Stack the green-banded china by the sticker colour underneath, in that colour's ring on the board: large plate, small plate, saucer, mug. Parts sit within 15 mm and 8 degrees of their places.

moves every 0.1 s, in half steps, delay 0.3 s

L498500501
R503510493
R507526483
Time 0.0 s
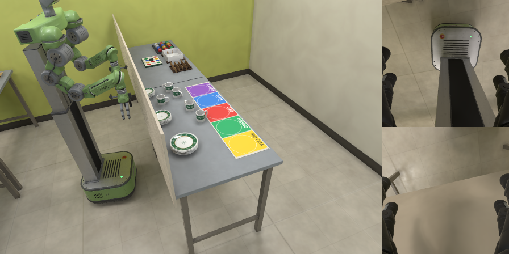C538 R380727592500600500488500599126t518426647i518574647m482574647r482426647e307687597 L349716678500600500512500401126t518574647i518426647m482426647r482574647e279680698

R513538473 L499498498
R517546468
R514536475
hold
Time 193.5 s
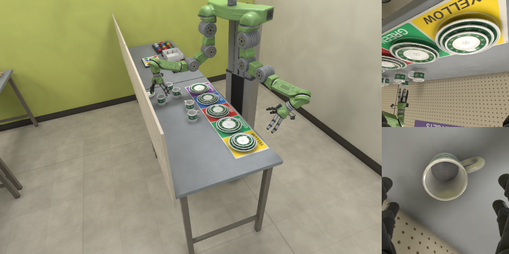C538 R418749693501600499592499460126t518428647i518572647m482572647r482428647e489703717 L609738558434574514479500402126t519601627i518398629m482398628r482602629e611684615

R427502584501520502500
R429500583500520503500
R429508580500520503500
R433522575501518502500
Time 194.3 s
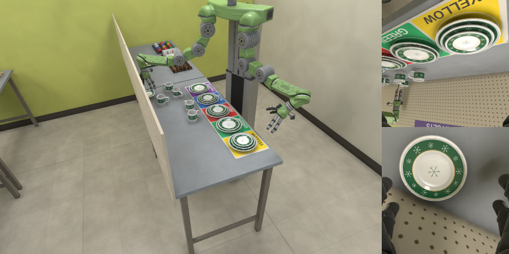C538 R389753726501600500578499437126t518428647i518572647m482572647r482428647e467694727 L609738558435574514479500402126t519601627i518398629m482398628r482602629e611684615

R503506498
hold
hold
hold
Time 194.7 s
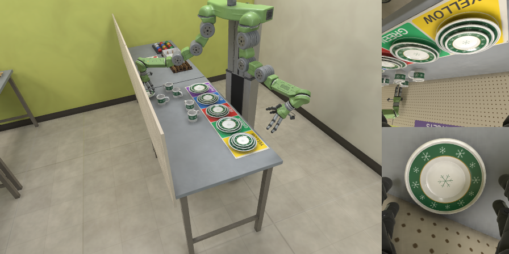C538 R387761728500600500577500436126t518428647i518572647m482572647r482428647e464694728 L608738558435574514479500402126t519601627i518398629m482398628r482602629e611684615

hold
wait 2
R505520504500502500500
R505540507500506500500
R505542507
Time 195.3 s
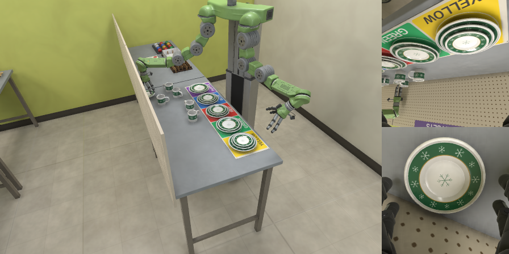C538 R387761728500600500577500436126t518428647i518572647m482572647r482428647e464694728 L608738558435574514479500402126t519601627i518398629m482398628r482602629e611684615

R500528503498502501500
R501516502
hold
R501498502
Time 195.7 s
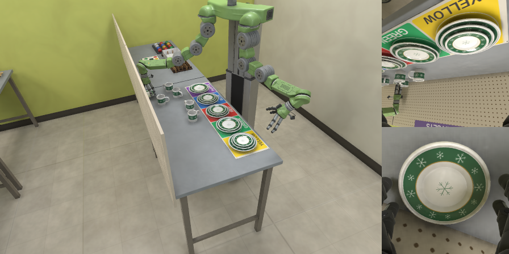C538 R388767728500600500575500434126t518428647i518572647m482572647r482428647e464695728 L609738558435574514479500402126t519601627i518398629m482398628r482602629e611684615

Rt500503500i500497500m500498500r500503500
Rt500509500i500492500m500492500r500508500
Rt500512500i500488500m500489500r500512500
Rt500510500i500489500m500489500r500511500
Rt500503500i500489500m500489500r500511500
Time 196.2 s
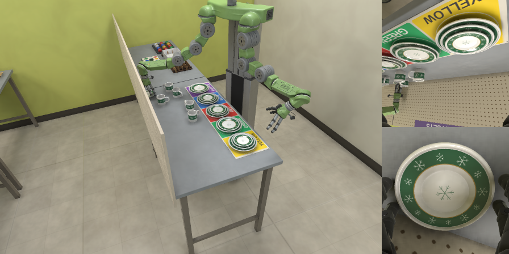C538 R388770728500600500575500434126t518429647i518571647m482571647r482429647e464695729 L609738558435574514479500402126t519601627i518398629m482398628r482602629e611684615

Rt500497501i500497501m500497501r500503501
Rt500502502i500492502m500492502r500509502
Rt500508502i500487502m500488502r500515502
Rm500488502r500515502
